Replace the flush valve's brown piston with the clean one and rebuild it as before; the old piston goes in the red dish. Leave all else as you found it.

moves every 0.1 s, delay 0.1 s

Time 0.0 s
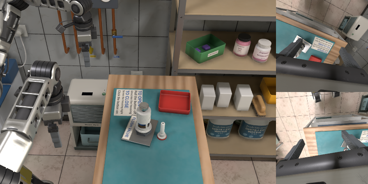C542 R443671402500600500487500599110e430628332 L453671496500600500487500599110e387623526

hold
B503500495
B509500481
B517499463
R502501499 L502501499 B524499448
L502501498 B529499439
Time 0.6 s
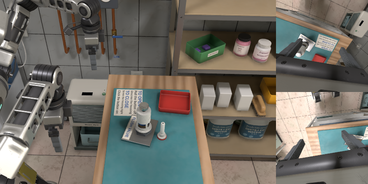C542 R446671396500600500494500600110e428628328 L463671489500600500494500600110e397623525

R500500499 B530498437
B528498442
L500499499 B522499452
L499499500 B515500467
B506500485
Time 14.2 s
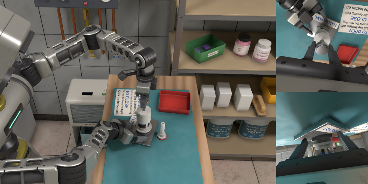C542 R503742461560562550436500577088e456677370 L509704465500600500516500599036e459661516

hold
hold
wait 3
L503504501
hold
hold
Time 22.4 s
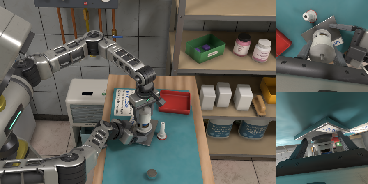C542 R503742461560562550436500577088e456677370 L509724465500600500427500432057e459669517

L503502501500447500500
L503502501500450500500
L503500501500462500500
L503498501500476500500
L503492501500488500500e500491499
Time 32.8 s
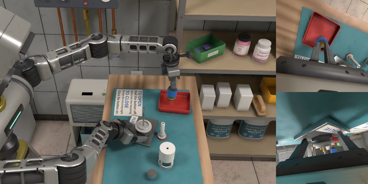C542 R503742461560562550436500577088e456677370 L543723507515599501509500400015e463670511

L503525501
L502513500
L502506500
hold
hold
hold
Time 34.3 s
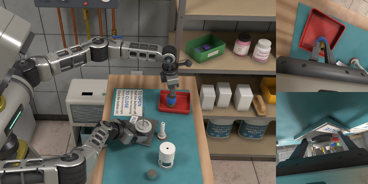C542 R503742461560562550436500577088e456677370 L543729506515599502509500400045e463673511

hold
hold
hold
L503508500
L502516500
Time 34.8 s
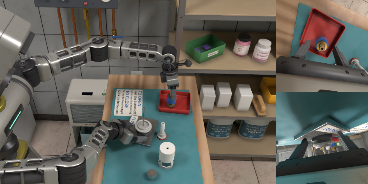C542 R503742461560562550436500577088e456677370 L543729506516599502509500400068e463673511

L501522500
L502522501
L502517501
hold
hold
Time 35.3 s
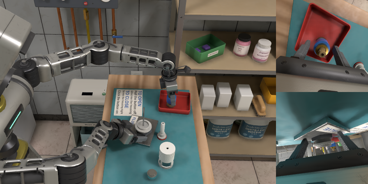C542 R503742461560562550436500577088e456677370 L542737506516599502509500400068e463676511

hold
hold
L502503501499500501472
hold
hold
hold
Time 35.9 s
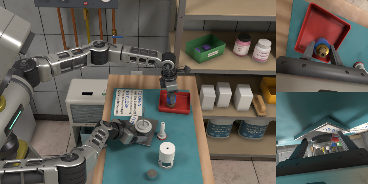C542 R503742461560562550436500577088e456677370 L542737506515599501509500400042e463676511

L503501501
L503489501500500500496
L502474500
L502462501
L502459498
L498468484
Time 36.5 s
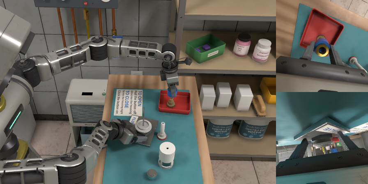C542 R503742461560562550436500577088e456677370 L542724506516599501509500400042e463672512

L493482467
L490494457e498491502
L489501452e500494499
L489505451
L489507451
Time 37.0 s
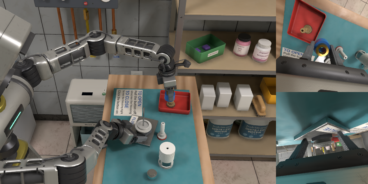C542 R503742461560562550436500577088e456677370 L536716485516599501509500400042e462666513

L489508451500500501500
L489509452
L491509461
L494508472
L498506486
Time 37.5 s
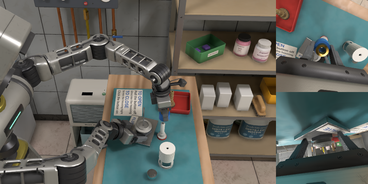C542 R503742461560562550436500577088e456677370 L529719460515599502509500400042e466667505

hold
L503502501
L503502501
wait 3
L503502501
hold
hold
L503508502
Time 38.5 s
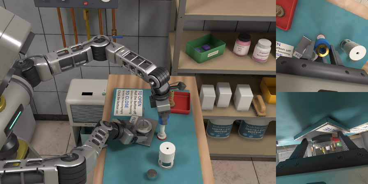C542 R503742461560562550436500577088e456677370 L529720459515599502509500400042e467667505

L503515502
L503520502
L503523501
L502530501
L502535501
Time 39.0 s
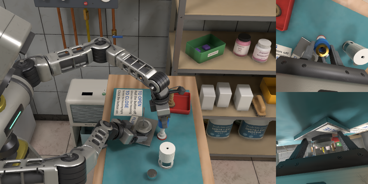C542 R503742461560562550436500577088e456677370 L529727459515599502509500400042e467670505

L502530501
L502520501
L502510501
hold
hold
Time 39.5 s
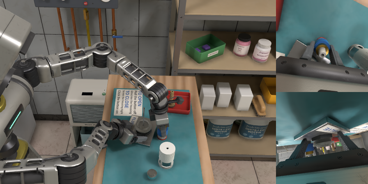C542 R503742461560562550436500577088e456677370 L529738459515599502509500400042e467675504

L503504501500500501515
hold
hold
hold
L502497501499500502500
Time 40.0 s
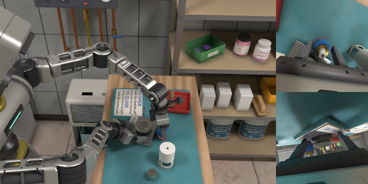C542 R503742461560562550436500577088e456677370 L529739459515599502509500400057e467675504

L501489501499500507500
L501484500499500510500
L501483499499500510500
L501488500499500507500
L502496501500500504500
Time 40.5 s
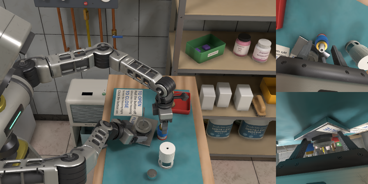C542 R503742461560562550436500577088e456677370 L529730459501600500509500400057e469672500

hold
hold
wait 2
L502503501499500500460
L502503501499500500460
L502503501500500500460
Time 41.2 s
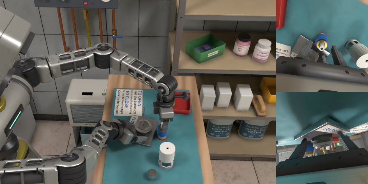C542 R503742461560562550436500577088e456677370 L529730459500600500509500400039e469672500

L502502500500500501476
hold
L503502501
L503501501500500500500
L503493501
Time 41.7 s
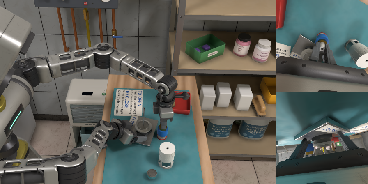C542 R503742461560562550436500577088e456677370 L529730459500600500509500400015e469672499

L503482501
L501469501
L500459502
L498455503e498477501
L495456503e496475502
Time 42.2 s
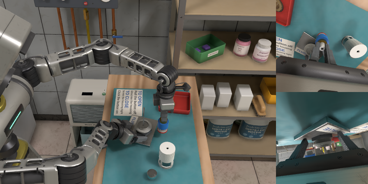C542 R503742461560562550436500577088e456677370 L528714459501600500509500400015e469664500

L490458505e494479506
L484460507
L477467510
L471476512
L472487511
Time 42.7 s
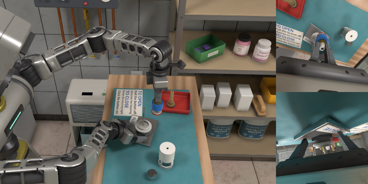C542 R503742461560562550436500577088e456677370 L518692462501600500509500400015e463655508

L478496509
L489501505
hold
L503503501
hold
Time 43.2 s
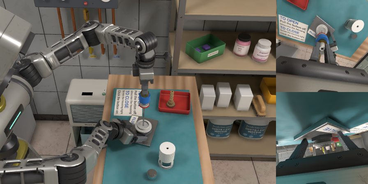C542 R503742461560562550436500577088e456677370 L509689465500600500509500400015e459655513

hold
hold
L503508501
L503514502
L503518502
L503521501
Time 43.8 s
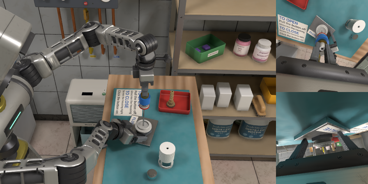C542 R503742461560562550436500577088e456677370 L509692465500600500509500400015e459656514

L503531501
L504542501
L504547502
L504546502
L504538501
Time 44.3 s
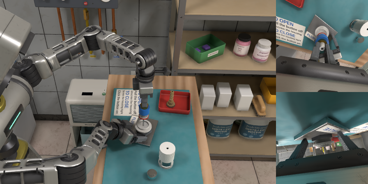C542 R503742461560562550436500577088e456677370 L509710465500600500509500400015e459665516

L504530501
L504523501e500505501
L504518501e500501500
L504509501
L504502501
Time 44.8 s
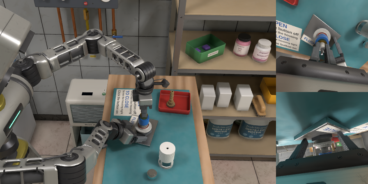C542 R503742461560562550436500577088e456677370 L509720465500600500509500400015e459667517

hold
hold
hold
L504502501500500500540
L504502501500500500540
L504502501500500500540
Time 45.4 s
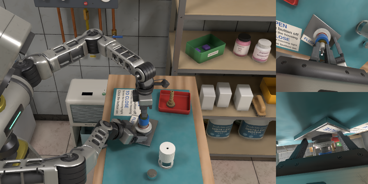C542 R503742461560562550436500577088e456677370 L509720465500600500509500400024e459667517

L503502501500500500529
hold
hold
L502497501
L502488501
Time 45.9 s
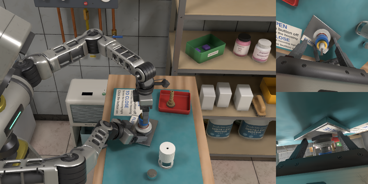C542 R503742461560562550436500577088e456677370 L509720465501600500509500400083e459666517

L503479501
L503472501
L507474492
L515484478
L521497466
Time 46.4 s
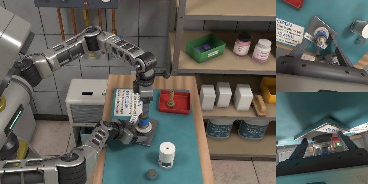C542 R503742461560562550436500577088e456677370 L510707463501600500509500400083e462661512

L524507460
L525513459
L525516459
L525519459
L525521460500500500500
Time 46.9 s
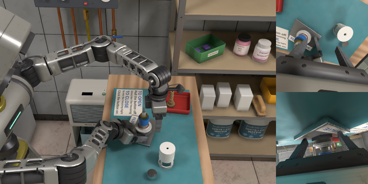C542 R503742461560562550436500577088e456677370 L522711441500600500509500400083e472663488

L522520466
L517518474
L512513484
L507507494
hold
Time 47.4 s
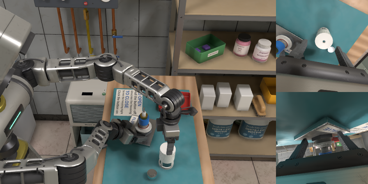C542 R503742461560562550436500577088e456677370 L530718426500600500509500400083e475667472

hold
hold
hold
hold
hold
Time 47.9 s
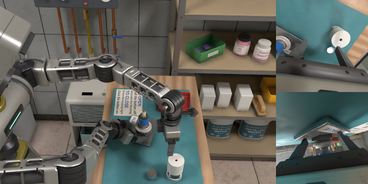C542 R503742461560562550436500577088e456677370 L530719426500600500509500400083e475667472

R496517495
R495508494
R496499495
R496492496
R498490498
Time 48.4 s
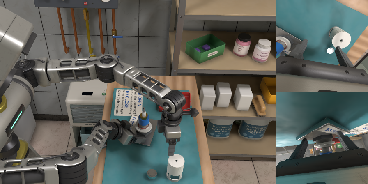C542 R502742459558565548436500577088e456673369 L531719426500600500509500400083e475667472

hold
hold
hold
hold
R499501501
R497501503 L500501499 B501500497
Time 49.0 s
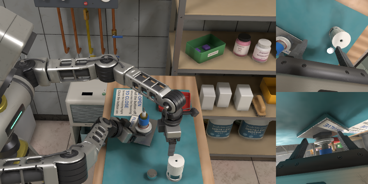C542 R501740459558566548436500577088e456672369 L531719426500600500509500400083e475666472

R494501505500499500500 L500501496500501500500 B504500492
R491501506 L500501492 B508500487
R489501506500499500500 L501501490500502500500 B510500484
R488501509500498500500 L501501492 B510500483
R487500511500497500500 L500501494500501500500 B510500483
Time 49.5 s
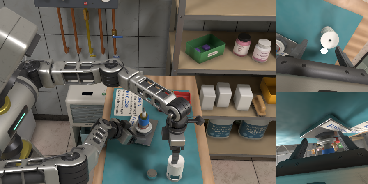C542 R502740456559566546438500579088e458672367 L535719414500600500502500400083e481667463

R488500512500497500500 B508500486
R492501511500498500500 L500501502 B506500490
R494501510500498500500 L500500507500499500500 B503500495
R496500508500498500500 L500500510500498500500
R497500507 L500500509500498500500
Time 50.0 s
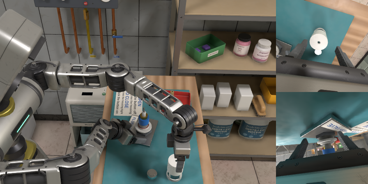C542 R502740457559566547437500578088e458673367 L537719410500600500499500400083e485667459

R498500505500499500500 L500500506
R499501503 L500500504500499500500
hold
hold
hold
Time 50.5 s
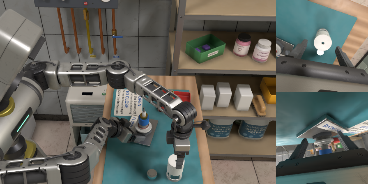C542 R501740459558566548436500577088e458673369 L537719413500600500501500400083e486667463

R500500500 L500509499
L500519498
L499527498
L500529498
L500527500
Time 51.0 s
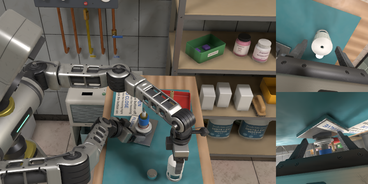C542 R501740459558566548436500577088e458673369 L537729412500600500501500400083e486672462

L500520500
L500511500
hold
hold
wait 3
L499498500
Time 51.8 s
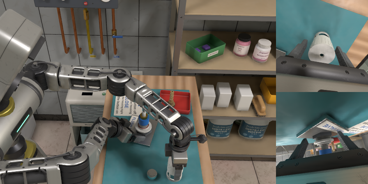C542 R501740459558566548436500577088e458673369 L537735412500600500501500400083e486674462

L498498500
hold
hold
L500500500500500500460
L500500500500500500460
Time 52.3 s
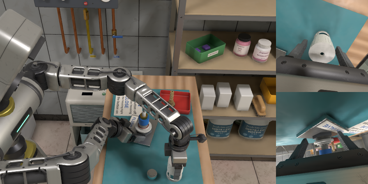C542 R501740459558566548436500577088e458673369 L537734412500600500501500400062e486674463

R501501500 L500498500500500500460
R503509502e499512500 L500490499500500500490
R505517503e499524502 L499479500500500500490
R503521502e498524502 L498464503500499500490
R501524500 L497452508
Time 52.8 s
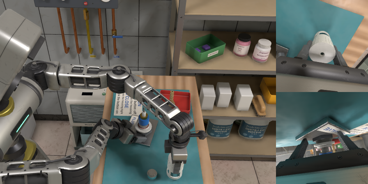C542 R503742460559565549436500577088e458678369 L536728412500600500501500400058e486672463

R499526498 L494449515500499500500
L490455523500498501500
L487461533500498501500
L482467539500498501500
L479475544
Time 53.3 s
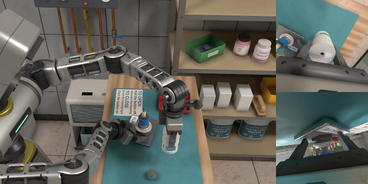C542 R503742461561562551436500577088e458681368 L528701426501600500505500400058e483658481

L479481546500499501500
L478487548500498501500
L477491550
L476495550500499501500
L477498549500498501500
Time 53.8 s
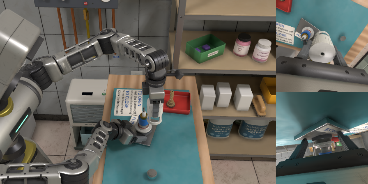C542 R503742461561561551436500577088e458681368 L514693451501600500507500400058e473658507

L482500542
L487501532
L494502517
L500502506
L503502501500500501500
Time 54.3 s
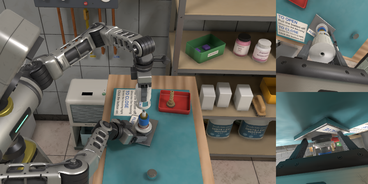C542 R503742461561561551436500577088e458681368 L507692465501600500509500400058e464660518

hold
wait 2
L504502501
L506503502
L506504502
hold
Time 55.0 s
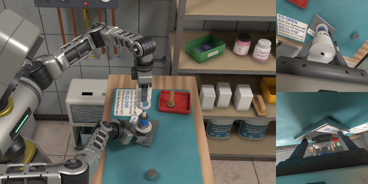C542 R503742461561561551436500577088e458681368 L508693465500600500509500400058e465660518

hold
hold
L504507502
L504513502
L504517502
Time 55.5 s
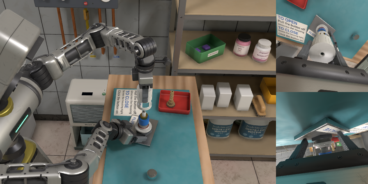C542 R503742461561562550436500577088e458681368 L508695465500600500509500400058e465660518

L503519502
L503528501
L503537501e497507504
L503542502
L502541501
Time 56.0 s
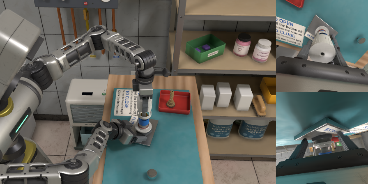C542 R503742461561562551436500577088e458681368 L509711465500600500509500400058e463665520

L502535501
L503526501
L503519501
L503516501500501500500
L503510501500507501500
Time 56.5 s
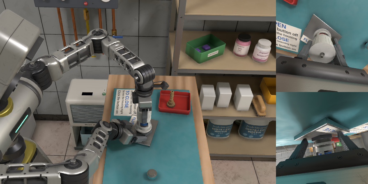C542 R503742461561562550436500577088e458681368 L508724465500600500508500400058e463669521

L504505501500517500500
L504505501500533500500
L504505501500547500500
L504505500500554500500
L504505500500555500500e501500499
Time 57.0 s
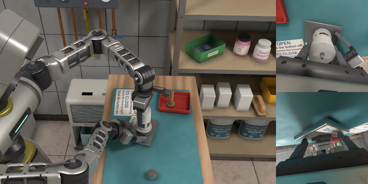C542 R503742461561562550436500577088e458681368 L508724466500600500445500416058e463670521

L504505500500555500500e501499499
L504506499500555500500e501500499
L503506499500555500500e501501499
L503506499500556500500e501501499
L503506499500556500500e501501499
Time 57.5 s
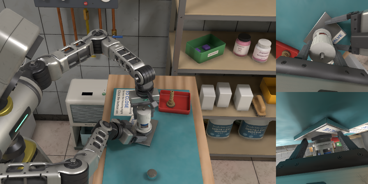C542 R503742461560562550436500577088e458681368 L509724466500600500400500503058e463670521

L502506499500555500500e501499498
L502506499500555500500e501500499
L502506499500556500500
L501506499500556500500
L501506499500553500500
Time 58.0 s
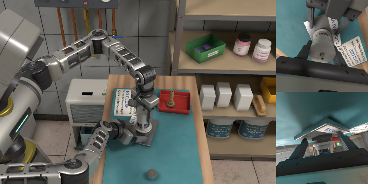C542 R503742461561562550436500577088e458681368 L509724466500600500451500587058e463670521

L501506500500541500500
L501506500500528500500
L501506500500520500500
L500505500500515500500
L500505500500510500500
